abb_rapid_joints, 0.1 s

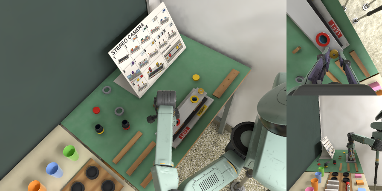R joints -65 103 67 133 66 97 -109, 544 -24 912, 0 0 -100, -60 80 0, 25. Torso joints 589. Base. Camera 323 447 2007, 30 -45 -84, -91 -40 -11
MoveAbsJ [-65.4,102.5,67.4,133.1,65.5,97.2,-108.6], vmax, fine, tool0;
g_MoveTo 25.2;
Set_torso [588.7];
Set_base [0.0,0.0,0.0];

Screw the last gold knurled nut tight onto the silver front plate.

MoveAbsJ [-65.4,102.3,67.4,133.0,65.6,97.3,-79.6], vmax, fine, tool0;
g_MoveTo 16.3;
